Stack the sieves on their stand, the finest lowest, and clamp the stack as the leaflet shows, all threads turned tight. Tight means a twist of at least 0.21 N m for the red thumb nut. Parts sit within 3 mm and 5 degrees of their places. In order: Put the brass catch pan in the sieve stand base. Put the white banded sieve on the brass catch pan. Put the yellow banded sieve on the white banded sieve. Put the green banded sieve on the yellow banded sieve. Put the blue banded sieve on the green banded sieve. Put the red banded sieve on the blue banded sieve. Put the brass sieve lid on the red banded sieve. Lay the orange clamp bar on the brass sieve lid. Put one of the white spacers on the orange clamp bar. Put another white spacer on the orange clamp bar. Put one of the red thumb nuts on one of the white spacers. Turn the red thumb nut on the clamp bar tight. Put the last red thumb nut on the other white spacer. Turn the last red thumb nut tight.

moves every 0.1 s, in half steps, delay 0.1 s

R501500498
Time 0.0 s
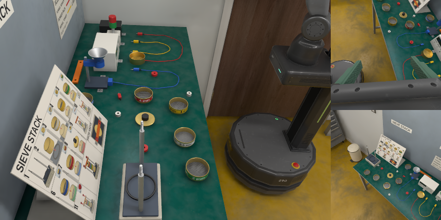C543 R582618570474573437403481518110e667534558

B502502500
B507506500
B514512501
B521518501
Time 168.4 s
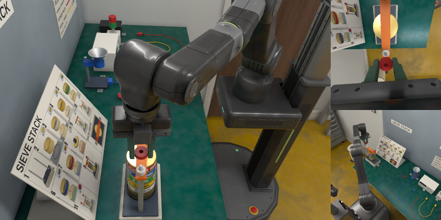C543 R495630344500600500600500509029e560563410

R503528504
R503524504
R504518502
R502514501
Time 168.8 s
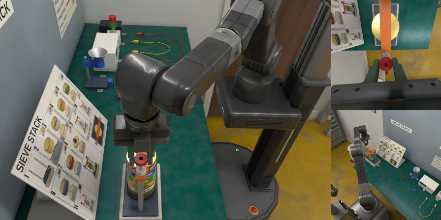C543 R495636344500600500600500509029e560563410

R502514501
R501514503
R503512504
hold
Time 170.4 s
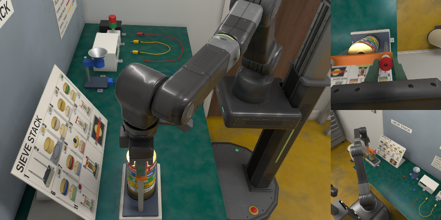C543 R496640344500600500494500400029e559565409

R502500501500608500500
R502500501500608500500
R502500501500608500500
R502500501500608500500
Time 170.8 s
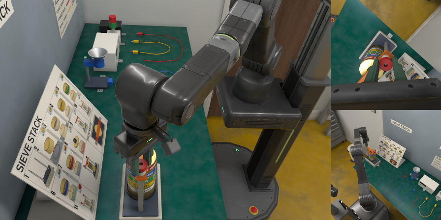C543 R496640344500600500418500443029e559565409

R502500501500608500500
R502500501500608500500
R502500501500600500510
R502500501500564500508
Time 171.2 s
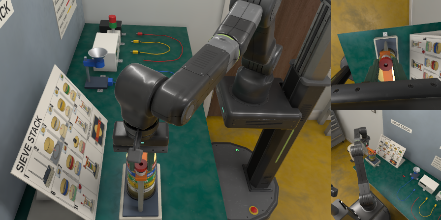C543 R495640344500600500400500510029e559565409

R502500501500524500500
hold
R503498504499492502500
R502496505499452502500
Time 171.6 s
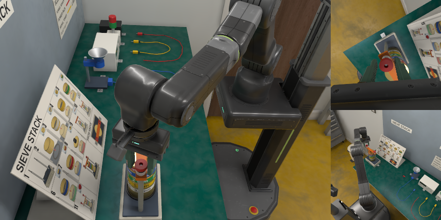C543 R495641343500600501407500537038e559565409

R503496504500412500500
R501498503500392500500
R502498501500388500500
R501498503500388500500
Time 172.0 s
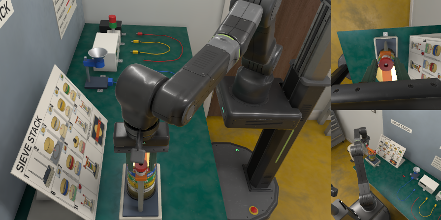C543 R496641344500600500403500474037e559564409

R501498503500388500500
R501498503500388500500
R504498502500388500500
R504498502500388500500
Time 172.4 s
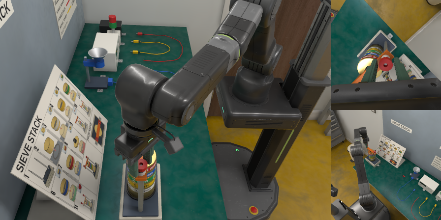C543 R495641344500600500445500416037e559564409

R502498501500388500500
R501496503500388500500
R501498503500388500500
R503498504500388500500
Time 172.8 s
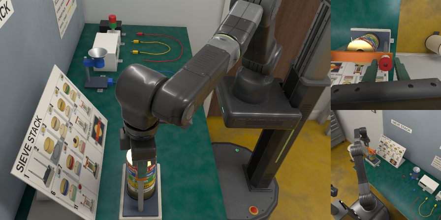C543 R495641344500600500525500403037e559564409

R502498501500388500500
R502498501500388500500
R501498503500388500500
R503498504500388500500
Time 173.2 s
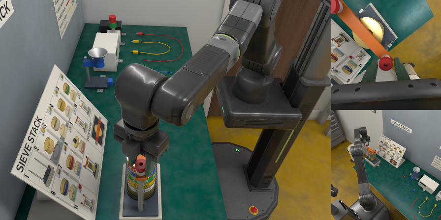C543 R495641343500600500589500454037e559565409

R503498504499388502500
R504498502499388502500
R502496501500386500500
R502498501500386500500
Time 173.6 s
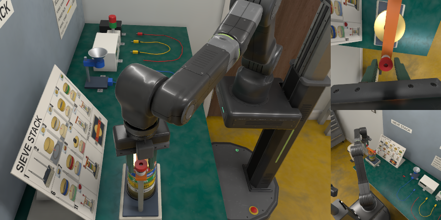C543 R496641344500600500594500535037e559564409

R501498503500388500500
R503498504499388502500
R501498503499388502500
R501498503500388500500
